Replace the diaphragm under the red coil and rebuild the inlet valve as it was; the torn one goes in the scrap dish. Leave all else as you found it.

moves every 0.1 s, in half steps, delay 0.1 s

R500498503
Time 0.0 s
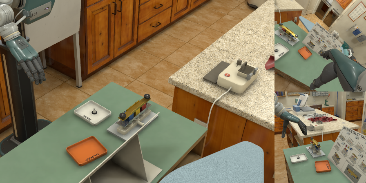C536 R413717566500600500581500442096t515488623i521606624m504606625r487607622l472604602e320703600

B503499500
B511497500
B522494499
B533490499
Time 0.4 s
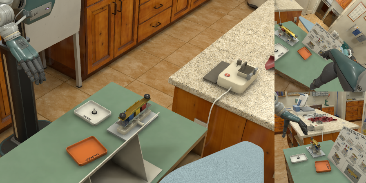C536 R414717565501600500581499442096t515488623i521606624m504606625r487607622l472604602e321703598

B541487499
B547486499
B551485499
B552485499
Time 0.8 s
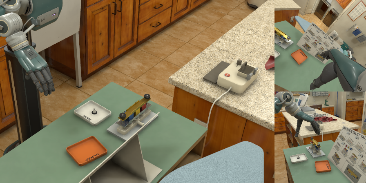C536 R425717549500600500581500442096t515488623i521606624m504606625r487607622l472604602e331703585

B550485499
B546486499
B540488499
B532491499
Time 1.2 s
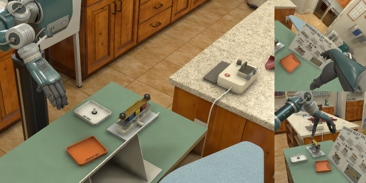C536 R438717532500600500581500442096t515488623i521606624m504606625r487607622l472604602e344703568

B521494499
B510497500
hold
hold
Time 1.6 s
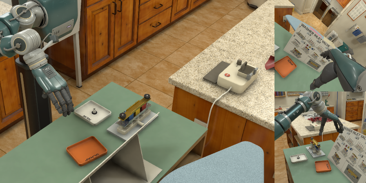C536 R443717525500600500581500441096t515488623i521606624m504606625r487607622l472604602e349703560

hold
hold
hold
hold
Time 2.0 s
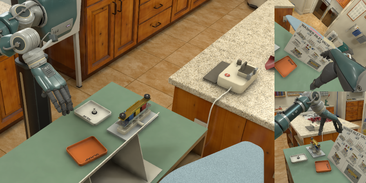C536 R442717526500600500581500441096t515488623i521606624m504606625r487607622l472604602e350703560

hold
hold
hold
Rr500497501
Ri501500500m501500500r500476499l501488505
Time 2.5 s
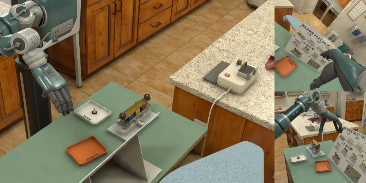C536 R442717526500600500581500441096t515488623i521606624m504606625r487607622l472604602e350703560

Ri502500500m502500500r501442481l505457504
Rr502440455l507437481
Ri502500500r502461450l505449456
Rl503477457
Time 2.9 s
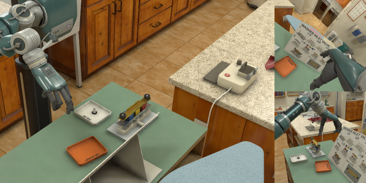C536 R442717526500600500581500441096t515488623i523605624m506606625r488551604l476562606e350703560

Rr501499488
Rl500501492
R503498508t500503501i500493501m500496500r501500495l500501496
R515498519500502500500t500509501i500488501m500491500r500500496
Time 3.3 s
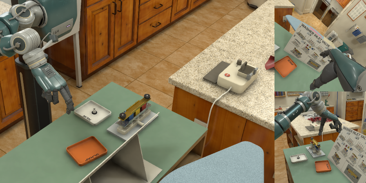C536 R442717526500600500581500441096t515488623i524605624m506606625r490540570l479539563e350703560

R532498534499506498500t500511501i500486501m500488500
R555500556497510500500t500512500i500488500m500488500
R574500574497514500500t500511500i500489500m500488500
R583500582497516500500t500512500i500489500m501488500
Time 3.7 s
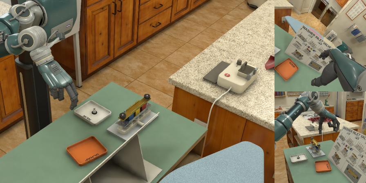C536 R448717532501600500579499438078t515499624i524590626m506594625r490540566l478539560e356706557

R583498585499516498500t500514500i500489500m501488500
R581498586498514497500t500512500i500489500m500488500
R581498586496514498500t500511500i500495500m500489500e615510488
R583500585497516500500t500503500i500495500m500495500e611490491
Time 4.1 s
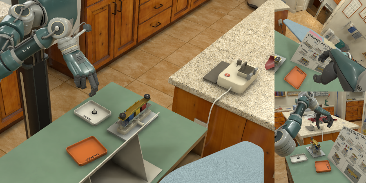C536 R466717549502600498571497430049t515514624i524576626m507579625r490540566l478539560e378713551

R583500585499516498500t500502500m500496500e603464498
R581500583499514498500t500503500e598450504
R579508583498516497500t500508499i499496499m500495499r500500499l501500499e591448509
R575530578498518497500t499500500i500500499m500499500l501500500e585452514
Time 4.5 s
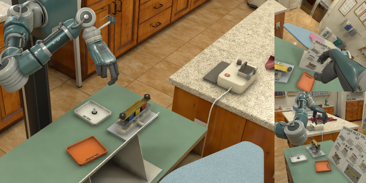C536 R484717566502600496563496422038t515519624i524572626m506572625r490540566l478539560e401707551

R562556566498518497500t500501500i500501500
R539584543499518498500t500498500
R517606522499516498500m500501500
R505606509498514497500e499486498
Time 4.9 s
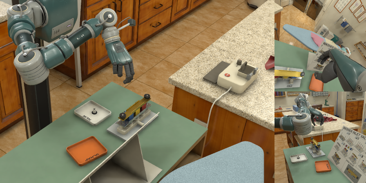C536 R497728579503600494552493415035t515522624i524572625m506571625r490540566l479539560e418704555

R499594506498512497500
R497564502499510498500
R499544506
R500520503
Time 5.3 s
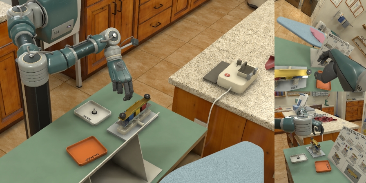C536 R497748580504600492544491411035t515521624i524572625m506572625r490540566l479539560e418705555

R500508503
R500500503
hold
Ri500499500m500499500
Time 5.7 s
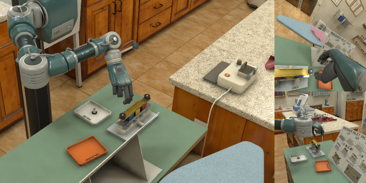C536 R497751580504600492544491410035t515521624i524572625m506572625r490540566l479539560e418707555

Rt500502500
Rt501514497i499493498m500493498r500501499l500500498
Rt500502500i500498500m500499500r500501500l500499500
Rt501511498i500494499m500494499r500500499l500500499
Rt499494502i501502501m500502501r500500501l500500501
hold
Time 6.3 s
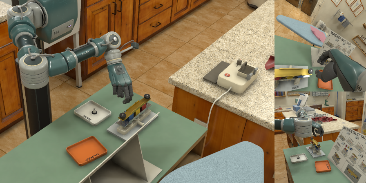C536 R497751580504600492544491410024t515528623i523568625m506568625r490541565l479539559e418707555

hold
hold
Ri500501500m500501500
R498498504
R498498507
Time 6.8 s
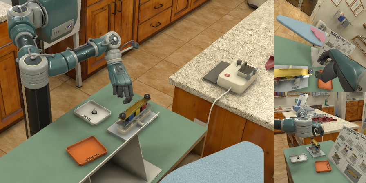C536 R497751580504600492544491410030t514524625i524569625m506569625r490540566l479539560e418707555

hold
hold
hold
R499504496
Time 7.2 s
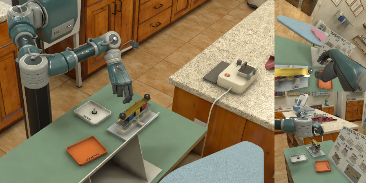C536 R497751580504600492544491410031t514524625i524570625m506570625r490540566l479539560e419707555

R500512490
R499532493
R500550500
R500550503e496520501
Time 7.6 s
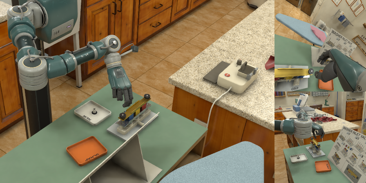C536 R497755578503600492544492410031t514524625i524570625m506570625r490540566l479539560e417708555

R500534503e500510503
R500516503
R498508504
hold
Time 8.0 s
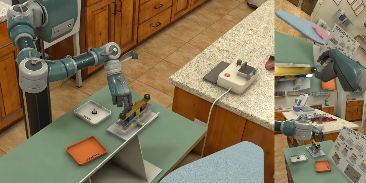C536 R497762578503600492544491410031t514524625i524570625m506570625r490540566l479539560e417711555

hold
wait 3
R498518504
R498534504500502500500
R498544504
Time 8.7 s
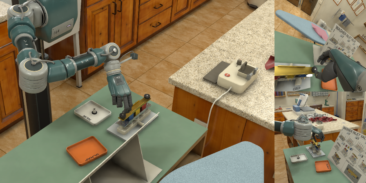C536 R497763578504600492544491410031t514524625i524570625m506570625r490540566l479539560e417712555

R498538504
R497526502
R498510501
R500502503
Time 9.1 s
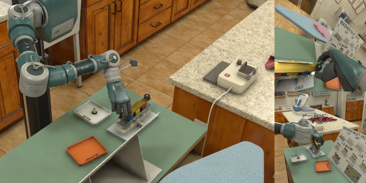C536 R497771579503600492543492410031t514524625i524570625m506570625r490540566l479539560e417717556

hold
hold
hold
Rt501506500i500495500m500495500
Rm500490500
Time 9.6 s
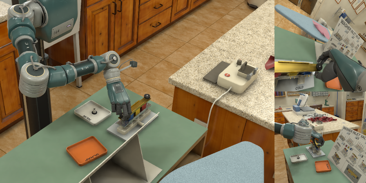C536 R497771579503600492543491410031t514524625i524570625m506570625r490540566l479539560e417717556

R500498503t500506500i500495500m500495500
Rt500505500i500495500m499500500
Rt500500499i500495500m500501499
Rt501512496i499495498m500492497r500500499l500500499
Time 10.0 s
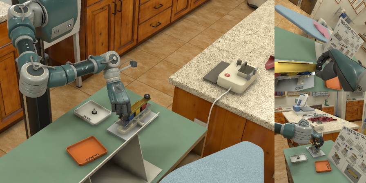C536 R497771579503600492543491410021t515529625i524564626m506566626r490540566l479539560e417717556

Rt502522492i498491496m500486495r500500497l500500497
Rt502524492i498490496m499486495l501500497
R500498503499496498500r500500497
R498498504498480501500r500500497l501501498
R497498502500464503500l501500498e466484486
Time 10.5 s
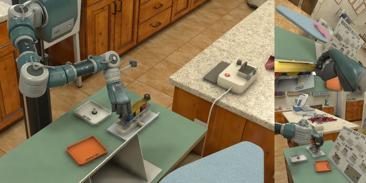C536 R497771579504600492545491411017t516531624i524563625m506564625r490540563l479539557e417717556

R498498501500456503500r500500497l500500498
R500498503498458501500r500500497l500500498
R501498504498474501500
Rt498525490i498488496m500488495r500501497l500501498
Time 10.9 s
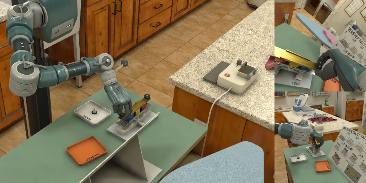C536 R497771578504600492569492428017t519531624i524564625m505562625r490540559l479540554e409714553

Rt497528488i498486495m500487494l500501498
R501498504499498498500t497531486i497484494m500486493
Rr499501499l500501499
Rt497530487m500485493l500501499
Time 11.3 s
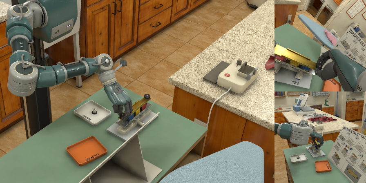C536 R497771578504600492570491429016t519532624i523564625m505562625r490541557l479541552e408714553

R501498504500498500500t496529487r499501499
R500498503500488500500
R500498503498474501500
R500498503498466501500e471482492
R500498503500468503500t494529487r500501500
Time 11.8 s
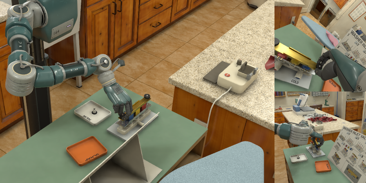C536 R497771578504600492576492436016t519532624i523564625m505562625r490542556l478542551e406713552

R501498504498480501500
hold
R501498504500496500500t490529487i499483494m501488494
hold
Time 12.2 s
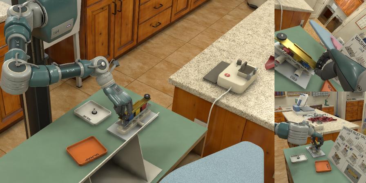C536 R497771578504600492585492447015t521532624i522564625m504561624r490543556l478542551e403711552

hold
R501498504500490500500t489529486
R501498504498482501500
R501498504498484501500t487529486m501487494
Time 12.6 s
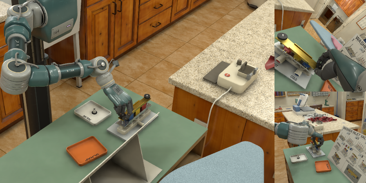C536 R497771578504600492586493450015t521532624i523564625m504561625r490543556l478542551e402711551

hold
hold
R501498502
R499498498500498500500t500527489i498490496m500485493
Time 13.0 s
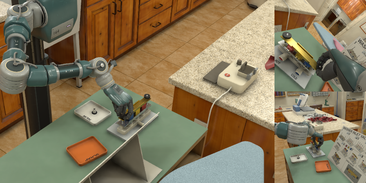C536 R497771579504600492590493456016t509532623i524561624m506564626r490543556l478542551e402710551

R499496496506486501500t507522493i499494498m500485494
R499494496511472501500t510520495i499496499m500486494
R500494497508454501500t511519495i499497499e467472493
R500496500506440501500m499487495e478450495
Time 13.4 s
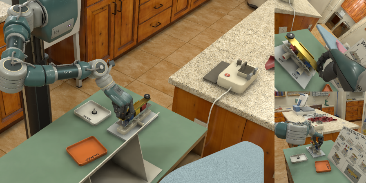C536 R497771579504600497594495465015t504532622i524559624m507564626r490543556l478542551e398709551

R498496501503432500500t508519494m499488495
R500496503502432499500
R501496502500438497500t506518495m499489496
R501496502499442498500
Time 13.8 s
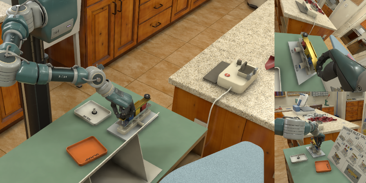C536 R497771578504600501599496510017t509531623i524561625m507564625r490543556l478542551e395701550

R501498502500442500500e513502500
R501498502500438500500t504519494
R501498502500428500500m499491496
R500498503502422499500
